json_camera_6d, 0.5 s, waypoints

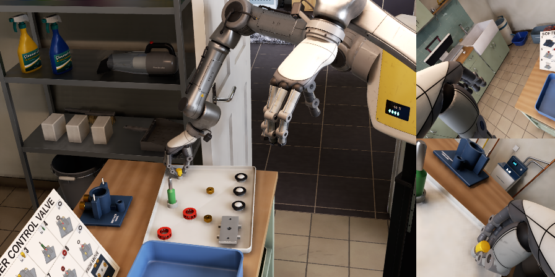R -100 111 1948, 5 87 50, -100 8 -3, 13, tips 16 36 133, 25 65 135, 6 64 134, -11 44 69. L 146 -30 982, 6 87 50, 70 -39 60, 104, tips 9 10 133, 25 -112 135, 7 -113 135, -11 -113 131. Base. Camera 1096, -5 -87 -50
{"right": {"position": [-0.100, 0.111, 1.948], "rotation": [0.070, 0.493, -0.867, -0.996, 0.082, -0.035], "gripper": 0.013, "thumb": [0.016, 0.036, 0.133], "index": [0.025, 0.065, 0.135], "middle": [0.006, 0.064, 0.134], "ring": [-0.011, 0.044, 0.069]}, "left": {"position": [0.146, -0.030, 0.982], "rotation": [-0.712, -0.315, 0.628, 0.700, -0.389, 0.599], "gripper": 0.104, "thumb": [0.009, 0.010, 0.133], "index": [0.025, -0.112, 0.135], "middle": [0.007, -0.113, 0.135], "ring": [-0.011, -0.113, 0.131]}, "base": [0.000, 0.000, 0.000]}

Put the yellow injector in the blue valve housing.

{"right": {"position": [-0.106, 0.068, 1.921], "rotation": [-0.106, 0.503, -0.858, -0.993, -0.006, 0.119], "gripper": 0.000, "thumb": [0.020, 0.068, 0.118], "index": [0.023, 0.047, 0.127], "middle": [0.005, 0.050, 0.126], "ring": [-0.011, 0.044, 0.064]}, "left": {"position": [0.146, -0.030, 0.981], "rotation": [-0.712, -0.315, 0.628, 0.700, -0.389, 0.599], "gripper": 0.104, "thumb": [0.009, 0.010, 0.133], "index": [0.025, -0.112, 0.135], "middle": [0.007, -0.113, 0.135], "ring": [-0.011, -0.113, 0.131]}, "base": [0.000, 0.000, 0.001]}
